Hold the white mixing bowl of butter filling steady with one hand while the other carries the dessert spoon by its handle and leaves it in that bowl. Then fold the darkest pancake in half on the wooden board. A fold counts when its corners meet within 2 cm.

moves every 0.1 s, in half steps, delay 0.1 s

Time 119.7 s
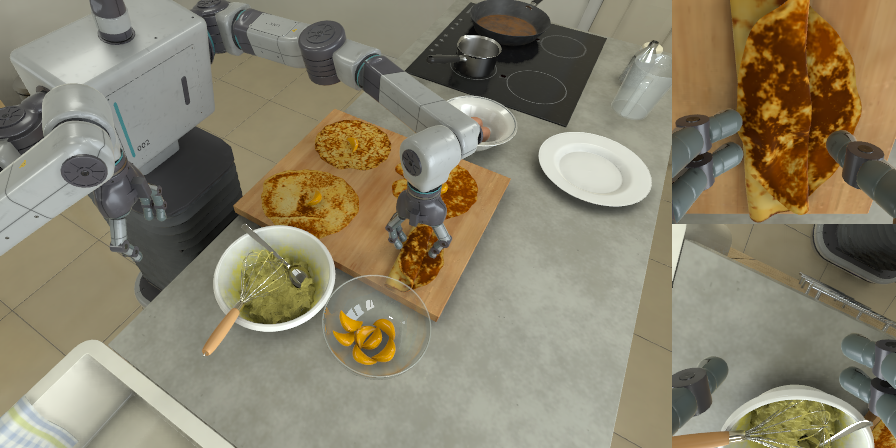C552 R418648354500600499508501600070t500456644i512543645m488543645e344629313 L541679371507600493587491452052t500535646i512466647m488466647e493623459

hold
hold
hold
hold
hold
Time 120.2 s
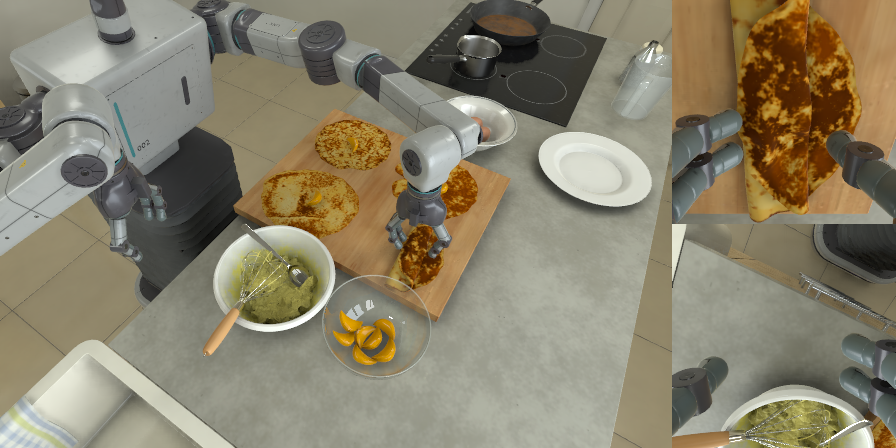C552 R418648354500600499508501600070t500456644i512543645m488543645e344629313 L541679371507600493587491452052t500535646i512466647m488466647e493623459

hold
hold
hold
hold
hold
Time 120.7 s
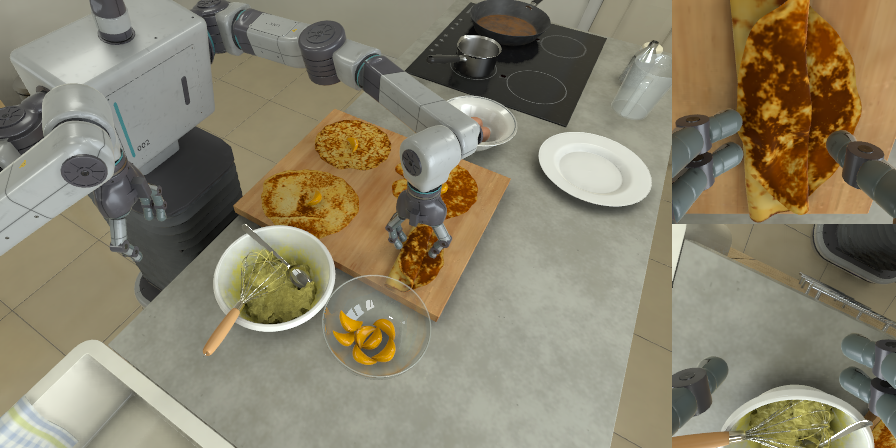C552 R418648354500600499508501600070t500456644i512543645m488543645e344629313 L541679371507600493587491452052t500535646i512466647m488466647e493623459

L502496516499500498500i500499500m500499500
L505496530500500494500t500504500i500496500m500496500
L511494547498500488500
L516494558497500486500
R500498504500500500500 L520502548495500487500
